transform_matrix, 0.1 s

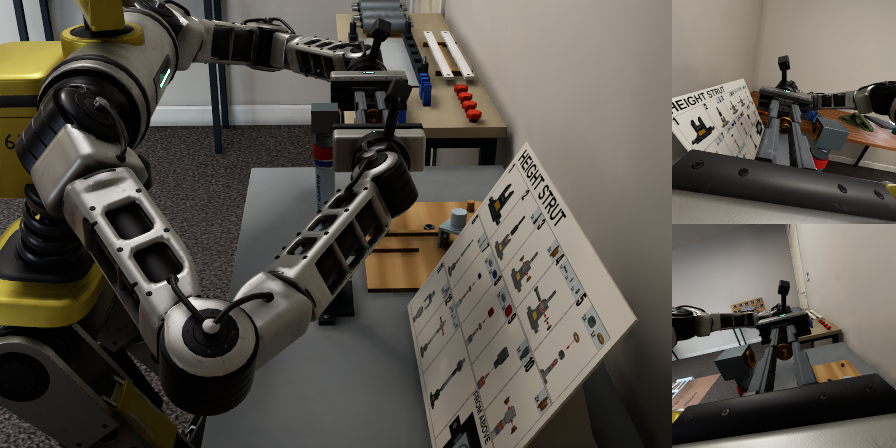R 388 -15 291, 1 100 0, 100 -1 0, 23. L 388 13 290, -1 -100 -1, -100 1 0, 14. Base. Camera 308 -1038 669, 3 89 -46, 100 -3 0
right matrix: 0.003 1.000 0.013 0.388 -0.002 -0.013 1.000 -0.015 1.000 -0.003 0.002 0.291; gripper: 0.023
left matrix: 0.000 -1.000 -0.010 0.388 -0.006 0.010 -1.000 0.013 1.000 0.000 -0.006 0.290; gripper: 0.014
base: 0.000 0.000 0.000

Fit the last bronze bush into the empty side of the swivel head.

right gripper: 0.000
left matrix: 0.004 -1.000 -0.010 0.388 0.002 0.010 -1.000 0.013 1.000 0.004 0.003 0.290; gripper: 0.027
